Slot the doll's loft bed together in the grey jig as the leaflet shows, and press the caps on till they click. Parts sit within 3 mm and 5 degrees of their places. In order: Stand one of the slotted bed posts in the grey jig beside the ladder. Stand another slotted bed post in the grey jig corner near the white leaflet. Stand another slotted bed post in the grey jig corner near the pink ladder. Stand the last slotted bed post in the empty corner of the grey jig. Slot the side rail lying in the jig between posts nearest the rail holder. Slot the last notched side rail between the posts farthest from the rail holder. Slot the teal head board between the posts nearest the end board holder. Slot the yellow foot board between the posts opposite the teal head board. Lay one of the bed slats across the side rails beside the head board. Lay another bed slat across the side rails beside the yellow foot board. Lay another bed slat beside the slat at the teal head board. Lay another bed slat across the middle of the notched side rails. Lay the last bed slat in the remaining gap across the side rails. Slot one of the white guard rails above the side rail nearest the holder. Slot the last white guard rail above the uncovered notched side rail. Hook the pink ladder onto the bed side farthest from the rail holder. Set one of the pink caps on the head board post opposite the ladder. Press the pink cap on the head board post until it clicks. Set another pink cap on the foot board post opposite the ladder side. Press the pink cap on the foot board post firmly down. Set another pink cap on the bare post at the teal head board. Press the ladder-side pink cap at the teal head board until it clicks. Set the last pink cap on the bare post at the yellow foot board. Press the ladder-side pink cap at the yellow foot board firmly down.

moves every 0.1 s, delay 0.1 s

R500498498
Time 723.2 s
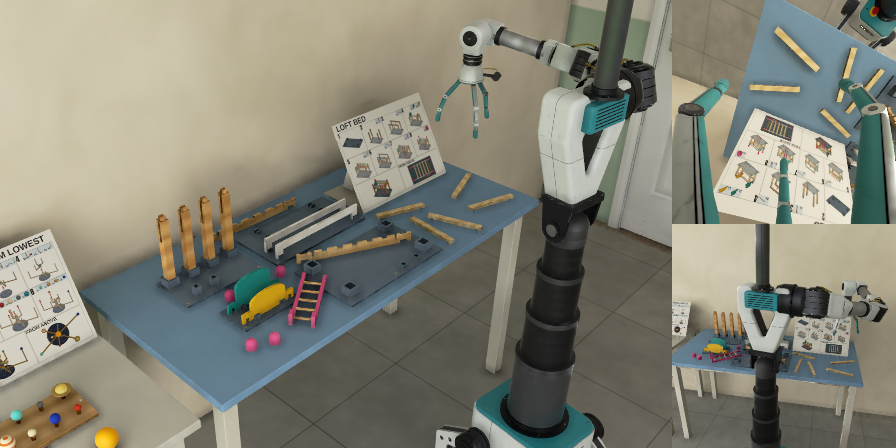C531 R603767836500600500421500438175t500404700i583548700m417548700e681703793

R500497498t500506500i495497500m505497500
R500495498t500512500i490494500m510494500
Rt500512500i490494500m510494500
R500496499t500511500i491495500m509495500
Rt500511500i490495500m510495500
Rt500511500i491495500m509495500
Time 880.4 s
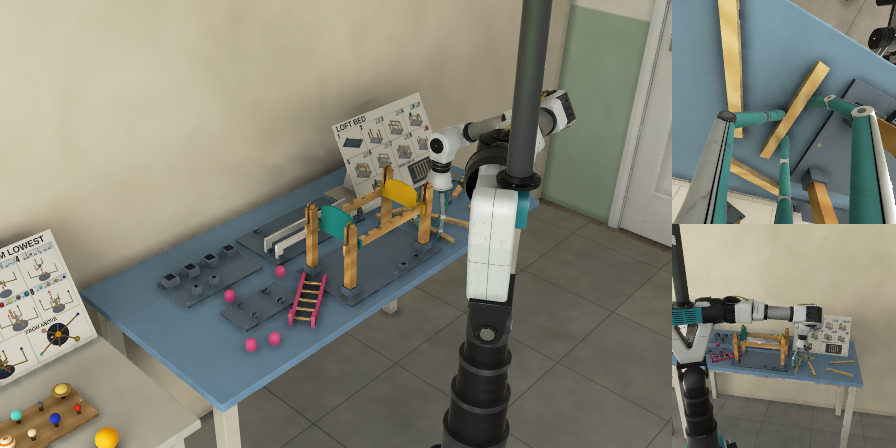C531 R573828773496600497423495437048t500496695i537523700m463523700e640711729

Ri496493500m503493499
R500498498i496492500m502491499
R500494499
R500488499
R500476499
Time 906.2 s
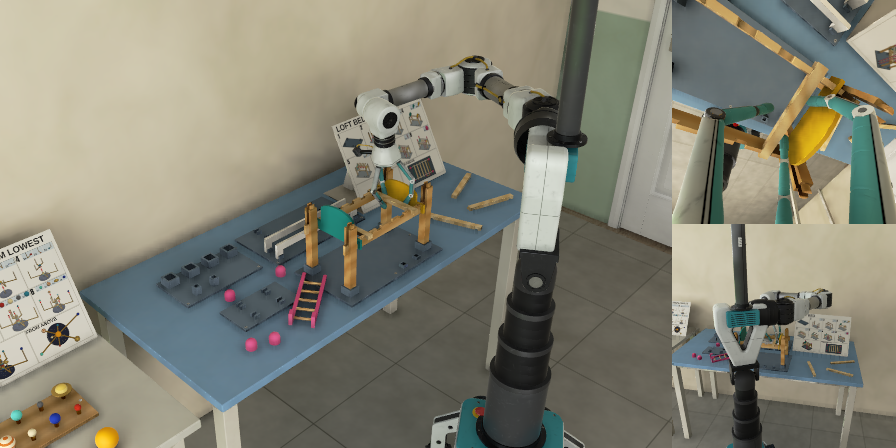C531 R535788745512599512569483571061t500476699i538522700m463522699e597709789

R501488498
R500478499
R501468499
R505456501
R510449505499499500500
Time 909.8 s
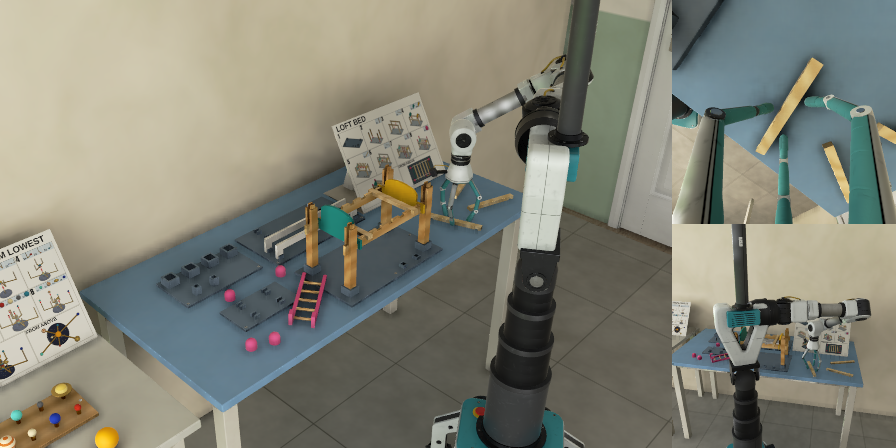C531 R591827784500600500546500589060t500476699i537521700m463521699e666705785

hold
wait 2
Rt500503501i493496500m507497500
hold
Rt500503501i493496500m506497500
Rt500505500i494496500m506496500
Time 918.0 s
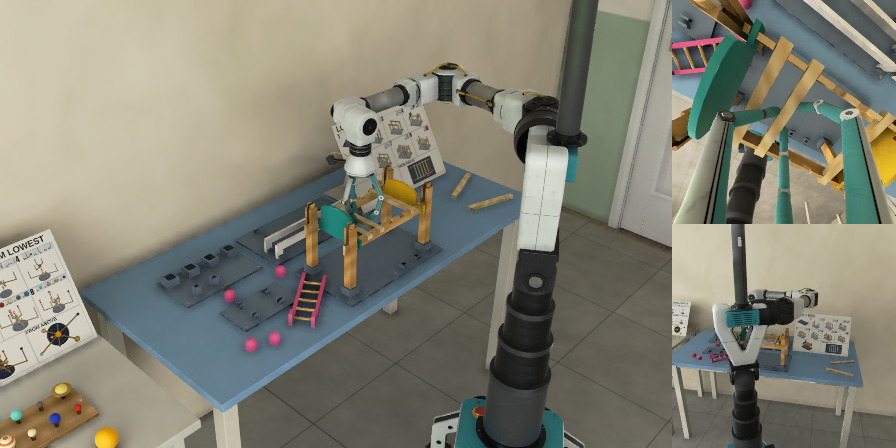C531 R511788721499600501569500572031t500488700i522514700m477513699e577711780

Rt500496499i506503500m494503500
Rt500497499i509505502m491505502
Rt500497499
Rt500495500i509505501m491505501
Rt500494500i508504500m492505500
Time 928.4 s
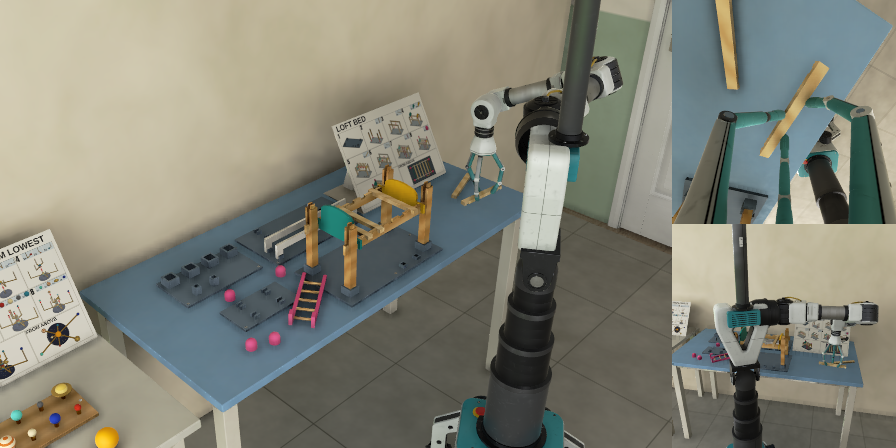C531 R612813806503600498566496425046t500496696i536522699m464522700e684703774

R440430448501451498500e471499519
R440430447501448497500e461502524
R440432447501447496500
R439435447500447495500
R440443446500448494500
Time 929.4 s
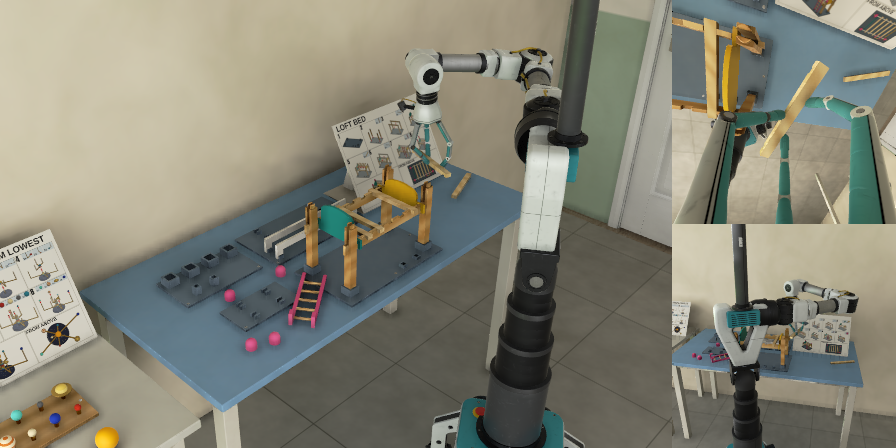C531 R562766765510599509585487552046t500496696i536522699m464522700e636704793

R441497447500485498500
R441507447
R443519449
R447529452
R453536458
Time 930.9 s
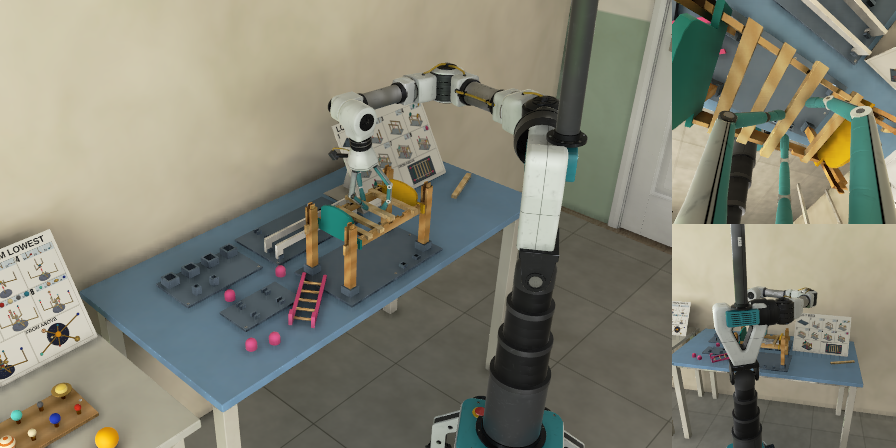C531 R518783728511599511570485570046t500496696i536522699m464522700e576711779

hold
hold
R502498499
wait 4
R501499498
R501500498500499500500
hold
R501500499
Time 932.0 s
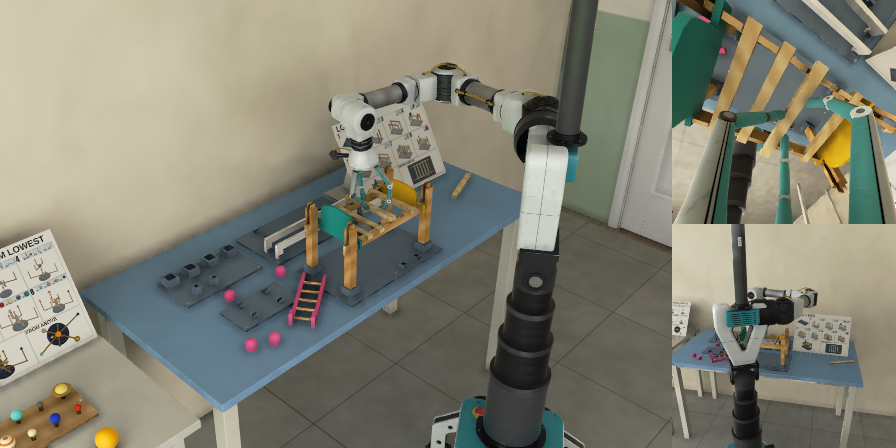C531 R518783728511599511570485570046t500496696i536522699m464522700e576711780

R501501499
R501503499
R501505499
R501506499
R501506499
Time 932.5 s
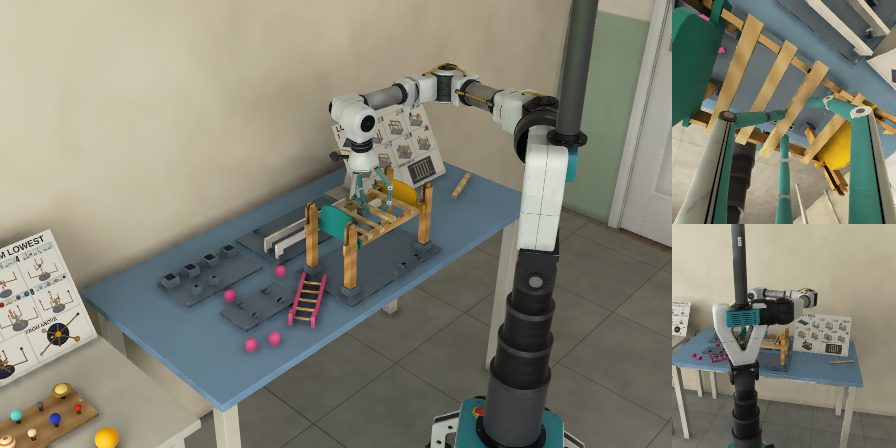C531 R518784728511599511570485570046t500496696i536522699m464522700e576711780

R501506499
R501506499
R500506499
R500505499
hold
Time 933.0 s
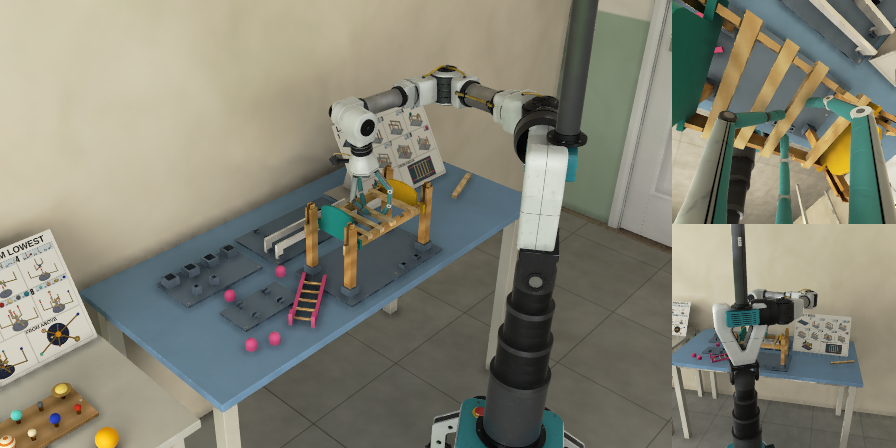C531 R519787728511599511570485570046t500496696i536522699m464522700e577712780

hold
R501499499
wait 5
Rt500496500i509505501m491505501
Rt500497499
Rt500497499i509505501m491505501
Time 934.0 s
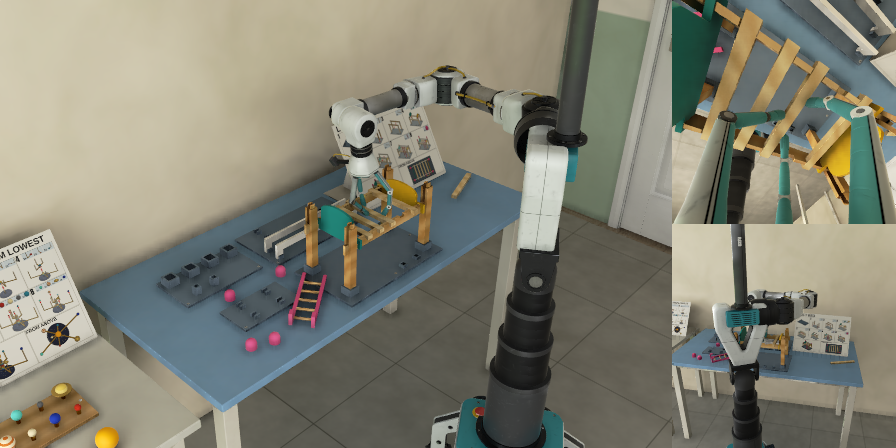C531 R519788728511599511570485570047t500495696i537522700m463523700e577713780

Rt500496501i508505500m492505500
Rt500495503i506503499m494503499
hold
Rt500497502
Rt500497502
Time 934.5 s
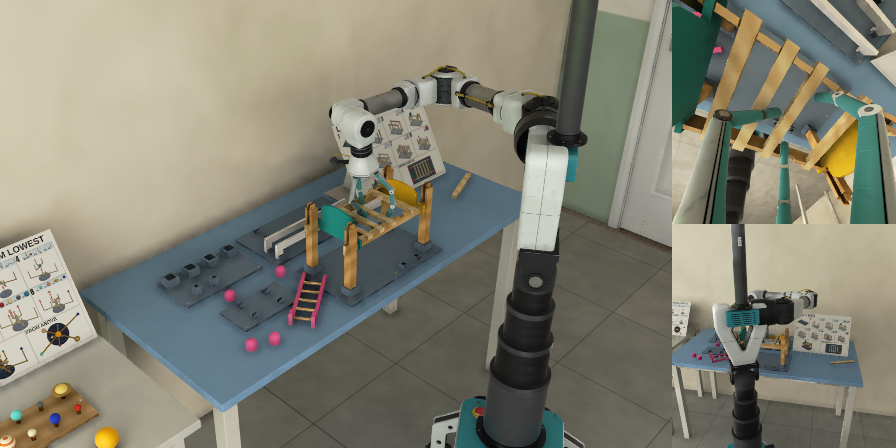C531 R519788728511599511570485570073t500488698i550529700m450529700e577713780

hold
Rt500498501
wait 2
R501495498
R501490499
R504481502500502500500
R508472509500503500500
R515462519500506501500
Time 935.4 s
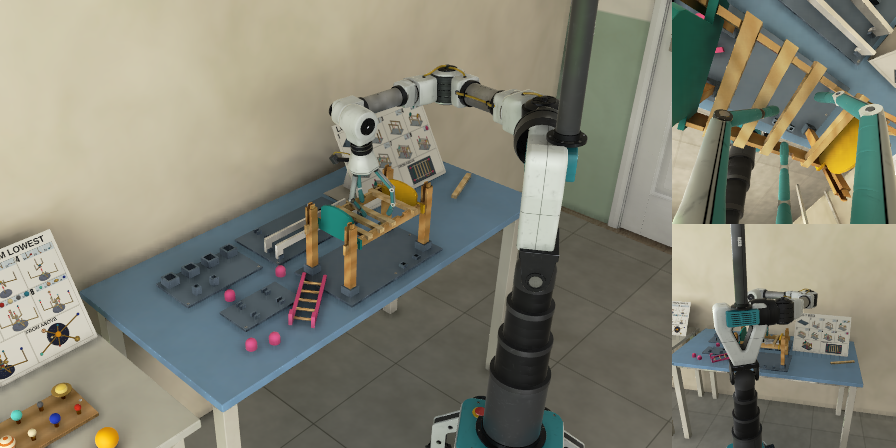C531 R519786728511599511570485570075t500485700i550529700m450530700e577712780

R523455530500509501500
R532455542501513502500
R539459552500516502500
R545467559500518502500
R547475563500519502500
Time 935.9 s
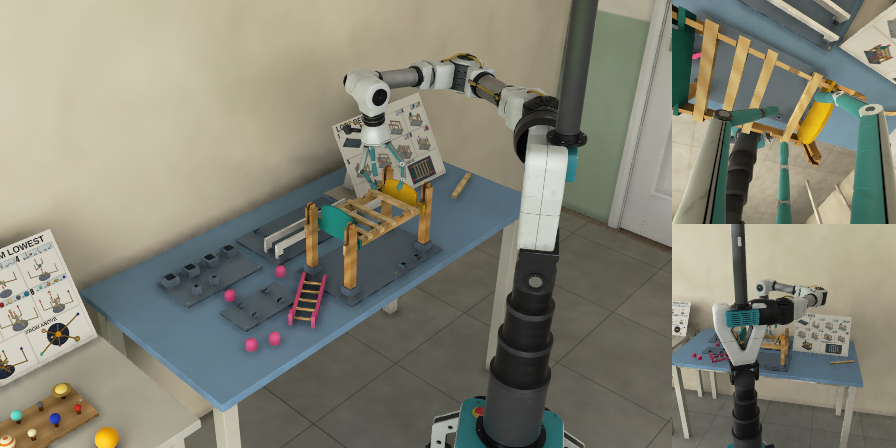C531 R528769742510599510579487560075t500485700i550529700m450530700e592706787

R549483565500520502500
R549490565500520502500
R549498566500520502500
R549506566500520502500
R549517566500520501500
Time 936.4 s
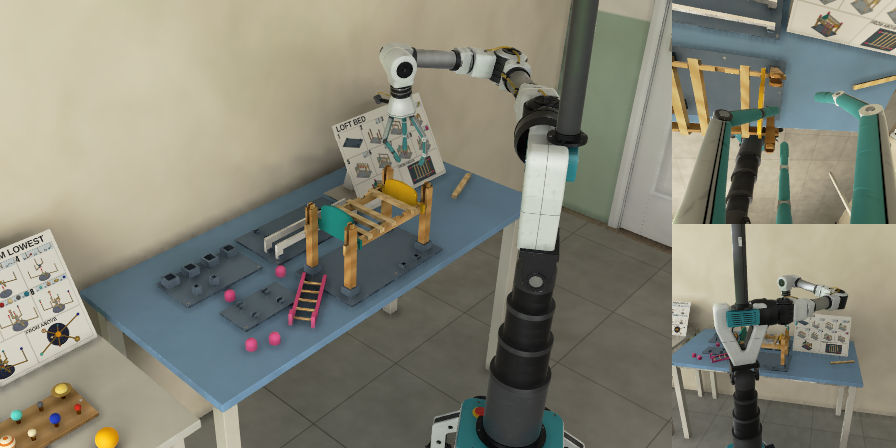C531 R548763769508599506593490535075t500485700i550529700m450530700e624704793

R550528566500520501500
R549540566500520501500
R549550567501520502500e554499488
R550557567501520502500e544500488
R550561567500520502500e535501489
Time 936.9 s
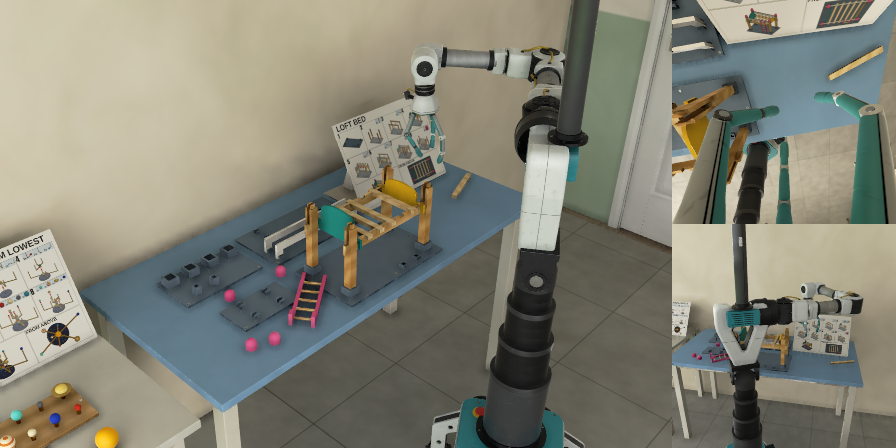C531 R568776796508600503599492507075t500485700i550529700m450530700e651703790

R550562566500520502500e524500492
R550563566500520501500e514501495
R548561564501520501500
R546558561501519501500
R540551554501516501500
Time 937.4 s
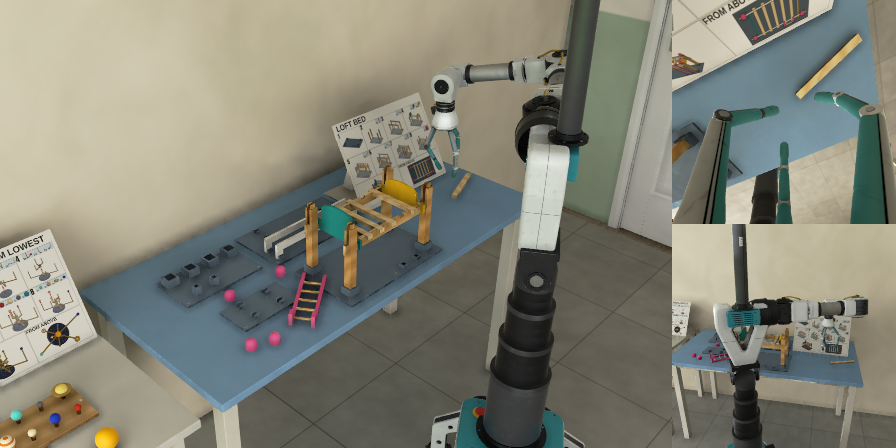C531 R588802824507600499597493479075t500485700i550529700m450530700e661704787

R535543546501514501500
R527533535501511501500
R521524527501508501500
R514515517501505501500
R509508509
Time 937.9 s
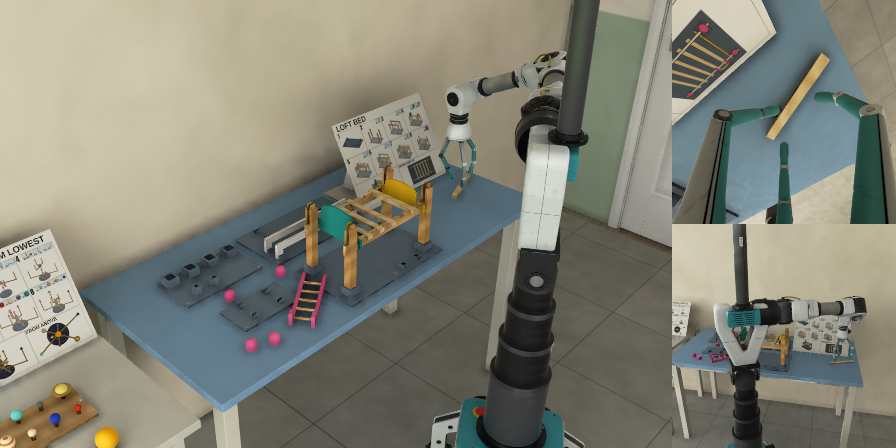C531 R601820843505600497592494460075t500485700i550529700m450530700e656705789

R504503503
R502500500500501500500
hold
hold
hold
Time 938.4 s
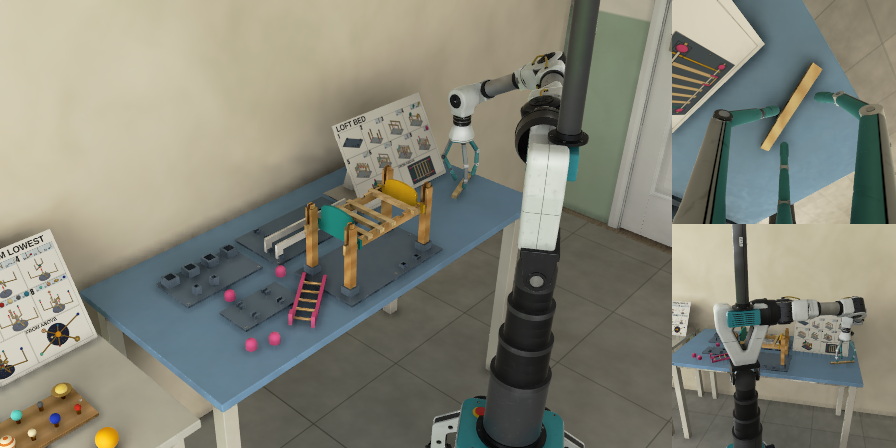C531 R603823846505600498590495458075t500485700i550529700m450530700e654706789

hold
hold
R500498497
hold
R500498497
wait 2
R500500498
R500502498
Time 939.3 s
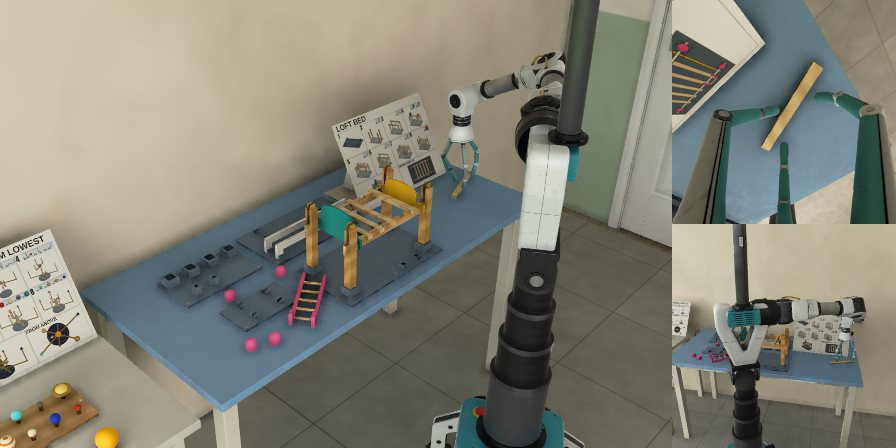C531 R603823845505600498590495457075t500485700i550529700m450530700e654706789

R501506498
R501509498
R501510498
R501508497
R501505497
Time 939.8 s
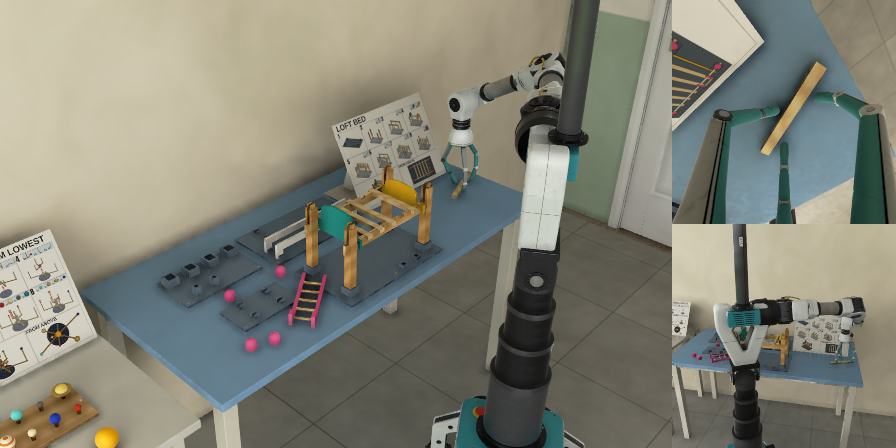C531 R603826845505600498590494457075t500485700i550529700m450530700e653707790

R501502497
hold
R500499498
hold
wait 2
Rt500506500i491495500m509494500
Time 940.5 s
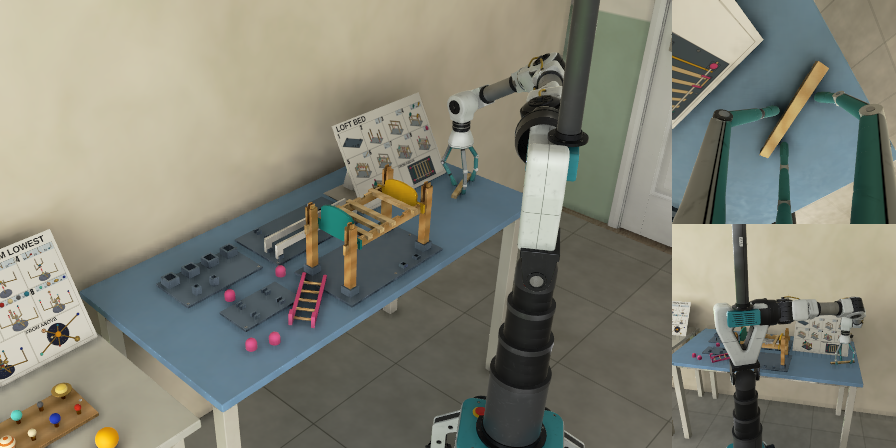C531 R603828845505600498590495457075t500485700i550529700m450530700e652707790

Rt500510497
Rt500510497i491495500m509495500
Rt500510497i493496500m507496500
Rt500508497
Rt500510496i494495500m505496500
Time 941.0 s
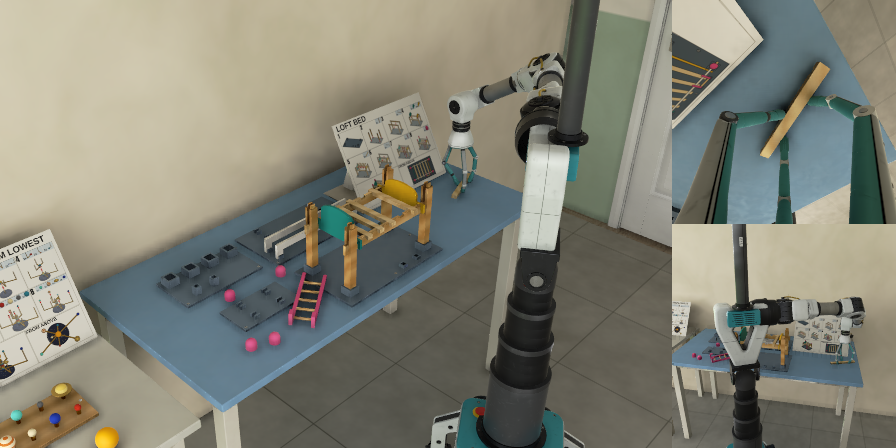C531 R603828845505600498590495457051t500496697i539524700m461524700e652707790

Ri493492499m506493499
Ri494490499m507491499
Rt500507497i495489499m506490499
Ri496490499m505489499
Ri496490499
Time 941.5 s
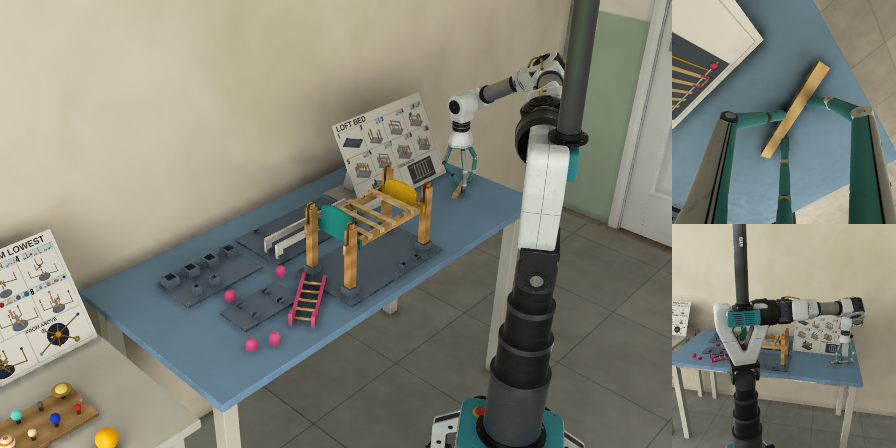C531 R603828845505600498590495457047t500497696i537522700m462523700e652707790

hold
hold
R501494498
R500489497
R498479494501498500500
R494469488501496500500
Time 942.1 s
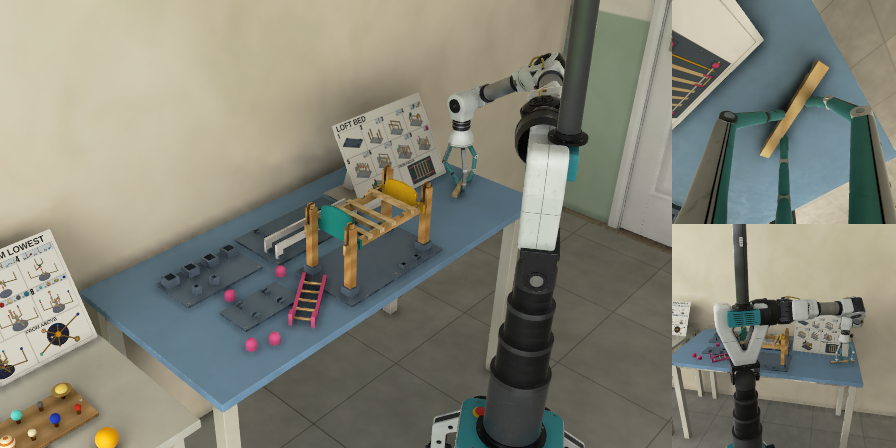C531 R603826845505600498590495458047t500496696i537521700m462522700e653707790

R486458477500493500500
R478450466500490500500e521494493
R469443453500486500500e519496493
R463439444501483499500e514496494
R458437437501480499500e505498498
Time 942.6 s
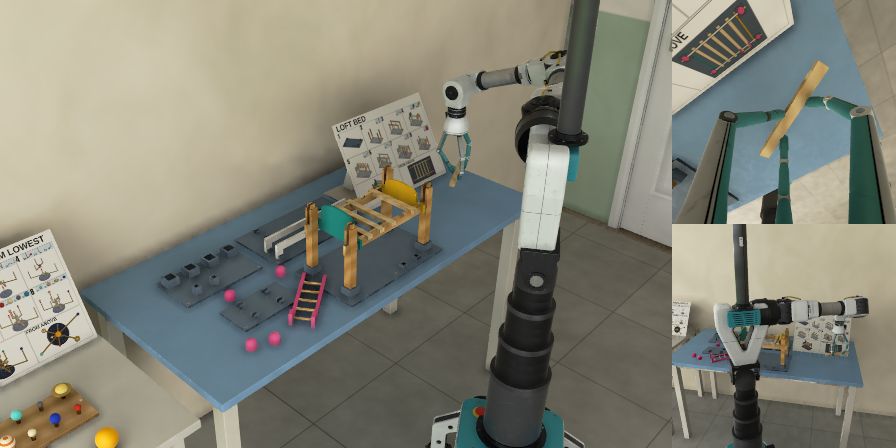C531 R595808833504600499595496470047t500496696i537521700m462522700e661704787

R455436433501479499500e497499501
R454436430500478498500e487501505
R454437429500478498500
R453439429500478498500
R453443429500478498500
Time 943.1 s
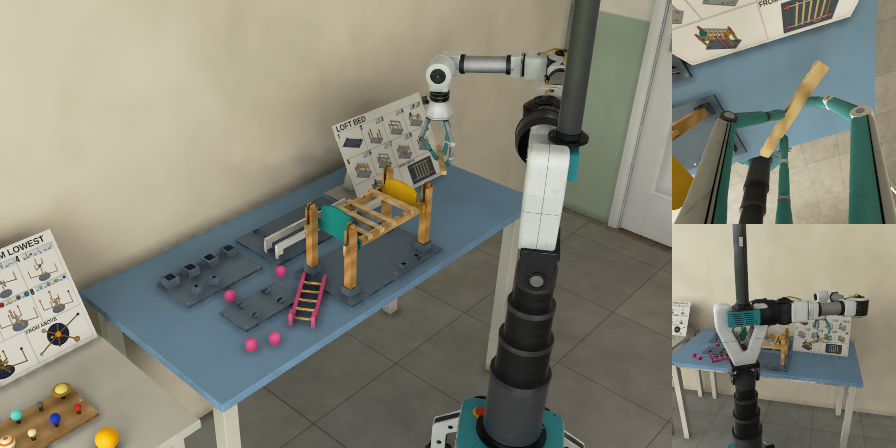C531 R576782806506600503600494500047t500496696i537521700m462522700e661703787

R453449429500478498500
R453456429499478498500
R453465429499478498500
R453474430500478498500
R453482429500478498500e428499504
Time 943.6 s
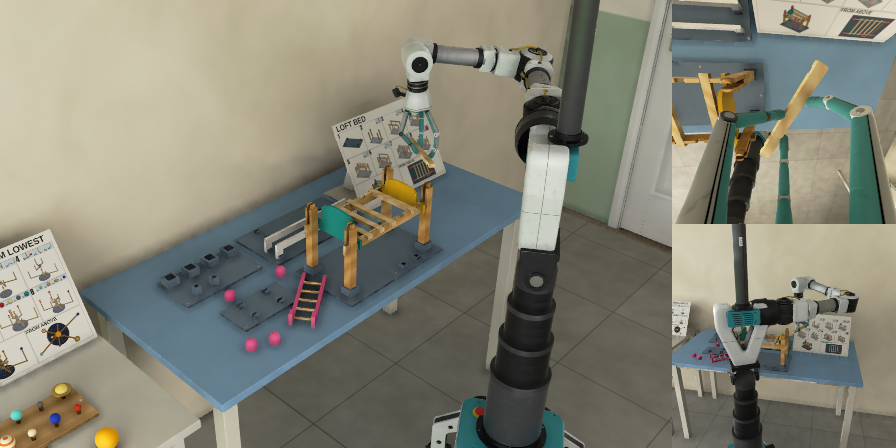C531 R556764777507600505595492531047t500496696i537521700m462522700e640704792

R454489430500478498500e425498498
R455497432500479498500e426497493
R458505436500480498500
R463514443500483498500
R469523451500485498500
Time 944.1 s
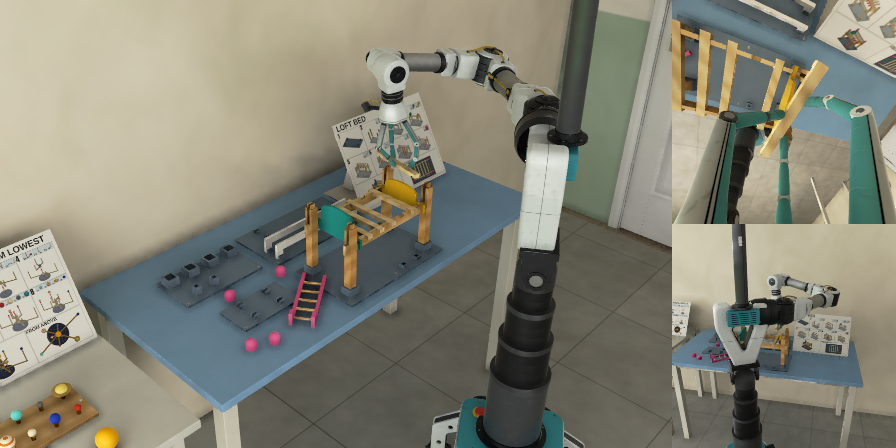C531 R537762750508599508581488558047t500496696i537521700m462522700e607703792

R476532461500488499500
R482537470499491500500
R488537480499494500500
R493533488
R497527494500498500500
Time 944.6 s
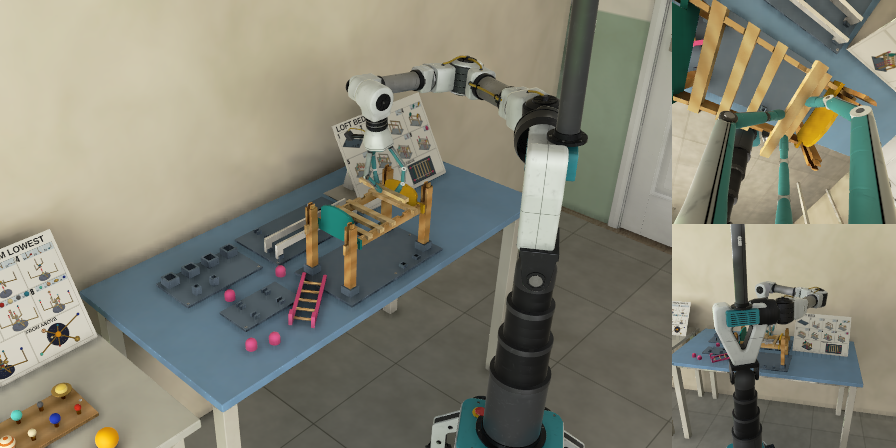C531 R528775737509599509571487569047t500496696i537521700m462522700e590708786

R499520496
R501513498
R501507498500500501500
hold
R501500499
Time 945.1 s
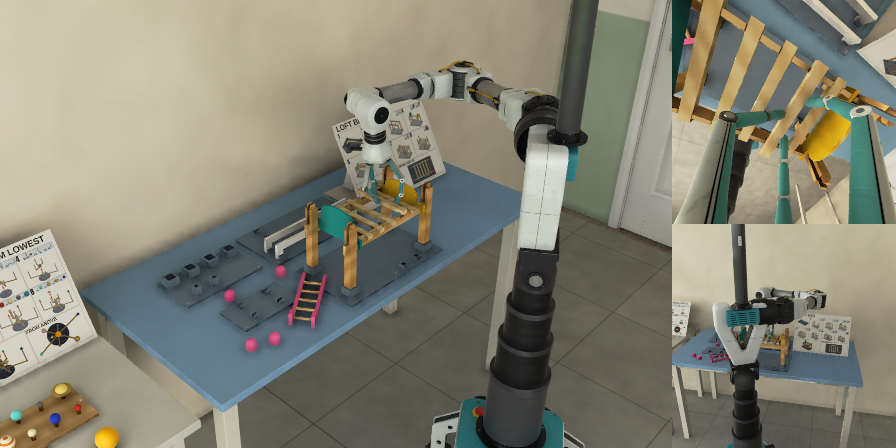C531 R527783736509599509570487570047t500496696i537521700m462522700e589711786

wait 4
R501499499
hold
hold
R501499499
R501500500
hold
R501501500
R501501499
